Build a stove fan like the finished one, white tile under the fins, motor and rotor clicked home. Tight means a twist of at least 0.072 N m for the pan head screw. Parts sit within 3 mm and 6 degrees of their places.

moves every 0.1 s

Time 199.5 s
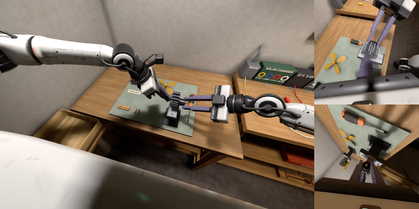C553 R530602331429555544474537411030e627545248 L513601337557582509515500401000e403532314 E515553

R493500502e498493507
R494499502e497498506
R495500501e498500504
R497500501e499498503
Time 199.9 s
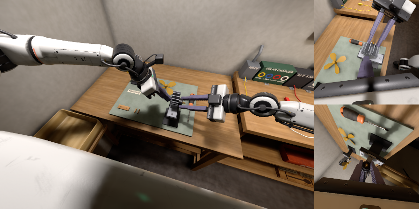C553 R527602332429555544474537411030e626543251 L513602337557582509515500401000e403532314 E515553

Re500498501
hold
hold
hold
R498499500 L501500499500501499500
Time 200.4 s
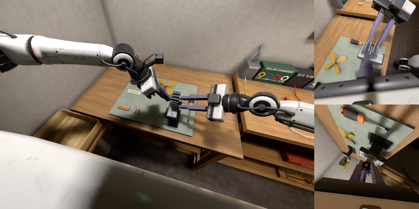C553 R527601332429555544474537411030e625543251 L513601337557582509515500401000e403532314 E515553

R497499500 L503499499
R495498500 L504498498
R493497500 L506497497500501499500
R491497500501499501500 L508497496e504495502
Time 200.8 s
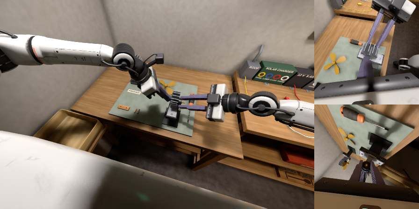C553 R526601332430556544474537411030e625541252 L514601337557582509515500401000e403532314 E515553

R489496500 L510496495500501498500e506496503
R488496500e497503505 L511496494
L510497494
hold
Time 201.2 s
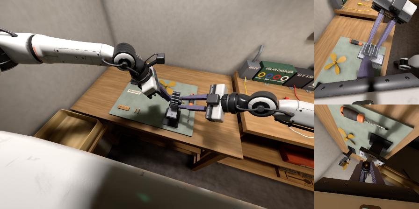C553 R526601332430556544473537411030e625542252 L514601337556582509515501401000e404531315 E515553

L511497494
L511497494499502496500
hold
hold
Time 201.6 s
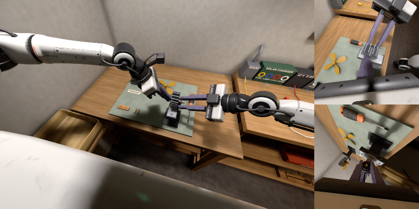C553 R526601332430556544474537411030e625542252 L514601337556582509515500401000e404532314 E515553

R490496501 L509498495
R492497501 L506499496500502498500
R495498501 L502500497
R498499501 L498501498499501499500
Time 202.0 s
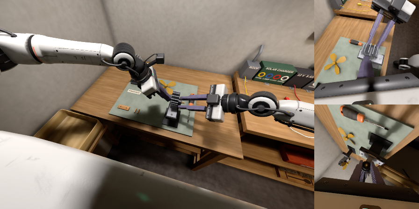C553 R526601332430556544474537411030e625543252 L514601336556582509514501401000e403532314 E515553

R501499501501500501500 L495501500
R504499501 L493501501
R505499501 L494501502
R504499500 L496500501
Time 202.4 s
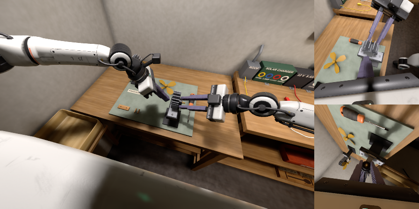C553 R527602332429555544474537411030e626544251 L511601337557582508514500401000e401533313 E515553

L498500501
hold
hold
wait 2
R500500500500500500516
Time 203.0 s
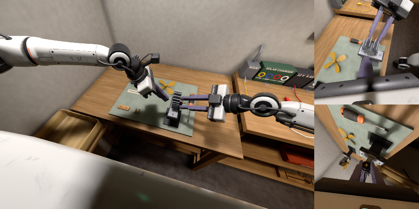C553 R528602332429555544474537411030e626544250 L511601337557582508514500401000e401533313 E515553

hold
hold
hold
R500500499
hold
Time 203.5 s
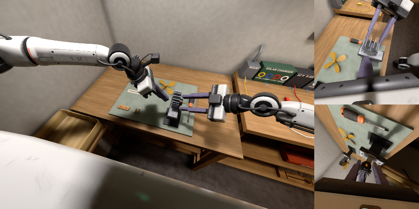C553 R528601332429555544474537411046e626544250 L511601337557582508514500401000e401533313 E515553

hold
hold
R505499498
R510498496
R515497495501500499500
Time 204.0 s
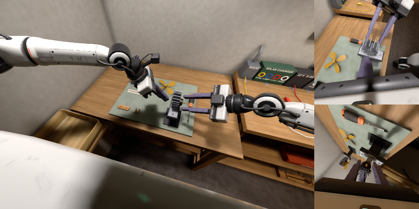C553 R530601331429555544474538411046e627544248 L511601337557582508514500401000e401533313 E515553

R519497495501499498500
R518498500503496496500
R514500507506493493500
R509502514508491491500
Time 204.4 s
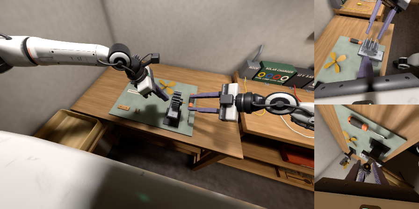C553 R537600331430557543481544412046e629544244 L511601337557582508514500401000e401533313 E515553

R505503517508489489500
R502503519509489488500
R500503520509489488500
R499503520509489489500
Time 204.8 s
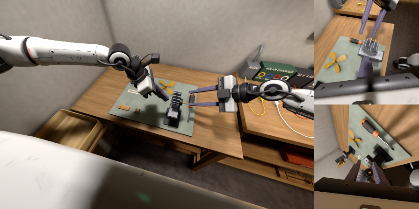C553 R538601339433563540504556417046e625545252 L511601337557582508514500401000e401533313 E515553

R498503520510489489500
R497503520510490488500
R496503520510490488500
R496504520509489488500
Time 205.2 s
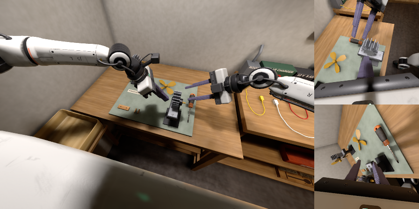C553 R537602347437568539525564427046e620544260 L511601337557582508514500401000e401533313 E515553

R496504520509489489500
R496503520510490489500
R495504519510490489500
R495504519509489488500
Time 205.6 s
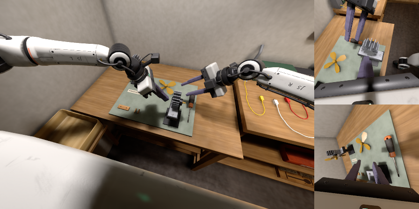C553 R535604357444573539549567445046e613544268 L511601337557582508514500401000e401533313 E515553

R494504520509489488500
R494504520510490489500
R494505519510490489500
R494505519509489488500
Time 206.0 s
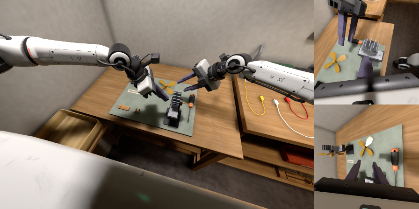C553 R532606365450577541569564465046e606544275 L511601337557582508514500401000e401533313 E515553

R493505519509489488500
R492505519510489489500
R493505519510489489500
R493505518510490489500
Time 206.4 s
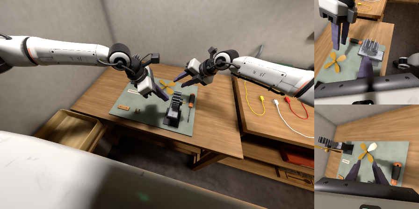C553 R529609373456579543583554486046e598544281 L511601337557582508514500401000e401533313 E515553

R492505518510490488500
R491506518510489488500
R491507518509489489500
R491508517509490489500
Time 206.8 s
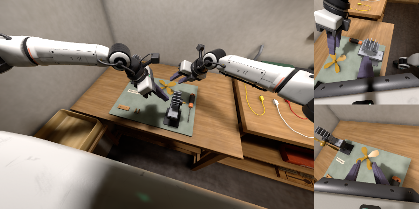C553 R525611381463579548592539508046e589544286 L511601337557582508514500401000e401533313 E515553

R490508516510490489500
R489509514510489489500
R489510513509489488500
R489512511509489488500
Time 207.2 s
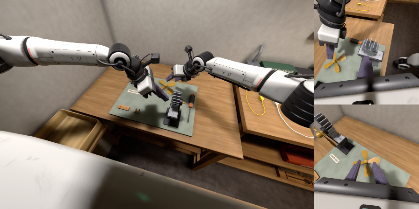C553 R521615388468578554594520527046e580546289 L511601337557582508514500401000e401533313 E515553

R488513509509489489500
R490514506508491491500
R493515503507494493500
R496512501504496496500
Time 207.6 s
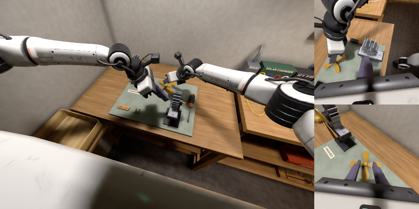C553 R517621390471576559591502541046e574549290 L511601337557582508514500401000e401533313 E515553

R497507500502498498500
hold
R500501500
hold
hold
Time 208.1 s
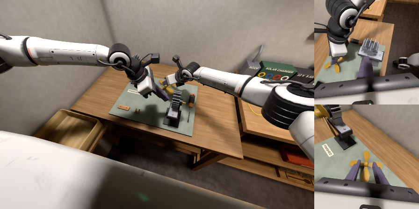C553 R516623391471575559590500543046e573550290 L511601337557582508514500401000e401533313 E515553

hold
R499504502
R499509505
R497514508499500500500
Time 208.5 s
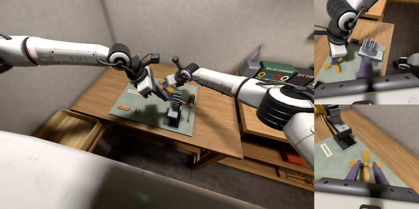C553 R516625392472575559590500543046e571552290 L511601337557582508514500401000e401533313 E515553

R496515509
R496514507500501500500
R498510505
R500506502
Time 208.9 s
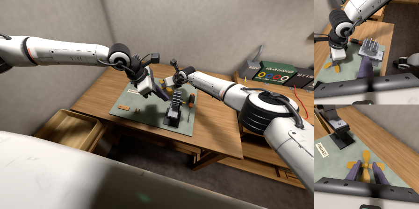C553 R514631395472576559591501542046e563557290 L511601337557582508514500401000e401533313 E515553

R500503501
hold
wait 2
R500500500500500500460
R500500500500500500460
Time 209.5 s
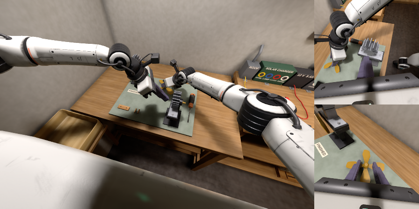C553 R514632395472576559591500542046e562557290 L511601337557582508514500401000e401533313 E515553

R500500500500500500460
hold
R500500500500500500475
hold
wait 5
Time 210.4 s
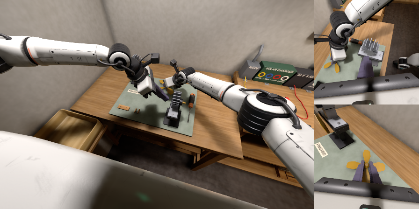C553 R514632395472576559591500542019e562557290 L511601337557582508514500401000e401533313 E515553

R500494500
R501488500499501501500
R504482500498503504500
R506478499496506507500
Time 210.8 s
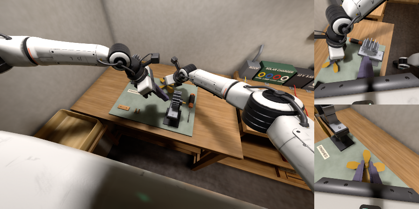C553 R515628395472576559591502541019e565555290 L511601337557582508514500401000e401533313 E515553

R509477496494508510500
R510476494493509512500
R513479491492510513500
R513481488492511513500
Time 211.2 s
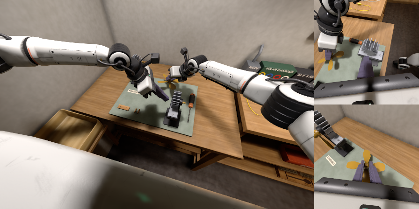C553 R519617392466576555594522526019e575550290 L511601337557582508514500401000e401533313 E515553

R514483484492511513500
R514484482493511513500e532489491
R514487481493510513500e531490489
R514489480492510513500e529492488
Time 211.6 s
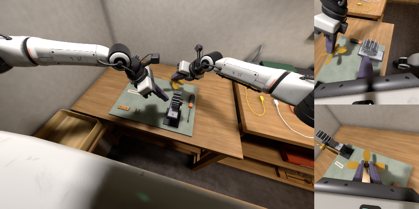C553 R525611385461575553590542507019e589545285 L511602337557582508514500401000e401533313 E515553

R514491479492511513500e529497485
R513491479492511513500
R513492478492510513500
R512493477492510513500
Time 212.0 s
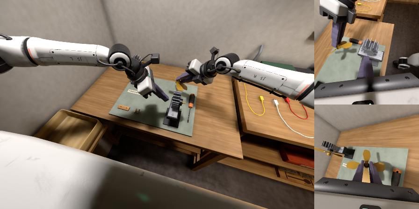C553 R532607376455573552580559487019e602544278 L511602337557582508514500401000e401533313 E515553

R512493477492511513500
R512494476492511513500
R512495476492510512500
R511496476493510513500
